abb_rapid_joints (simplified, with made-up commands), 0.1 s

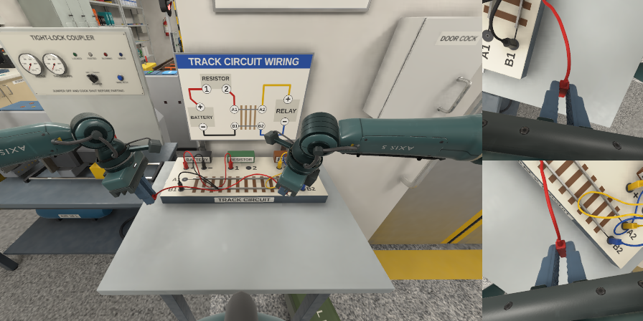R joints 102 40 -102 114 -100 72 16, 466 -115 964, 31 10 -95, 83 -50 22, 12. L joints 100 61 -103 107 -79 73 -40, 450 242 948, 5 -22 -97, -99 -10 -3, 12. Torso joints 377. Base. Head 0 37. Camera 116 0 1319, 80 0 -60, 0 -100 0
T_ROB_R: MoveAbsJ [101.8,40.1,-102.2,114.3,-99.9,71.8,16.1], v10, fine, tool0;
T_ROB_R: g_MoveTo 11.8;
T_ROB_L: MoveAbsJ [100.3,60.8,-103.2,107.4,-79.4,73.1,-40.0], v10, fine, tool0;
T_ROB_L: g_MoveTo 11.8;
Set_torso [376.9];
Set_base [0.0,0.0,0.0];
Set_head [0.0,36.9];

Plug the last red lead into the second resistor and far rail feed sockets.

T_ROB_R: MoveAbsJ [98.6,39.4,-100.4,109.5,-104.6,64.8,19.4], v300, fine, tool0;
T_ROB_R: g_MoveTo 0.0;
T_ROB_L: MoveAbsJ [96.7,60.1,-100.0,98.9,-72.5,68.9,-48.7], v400, fine, tool0;
T_ROB_L: g_MoveTo 0.0;
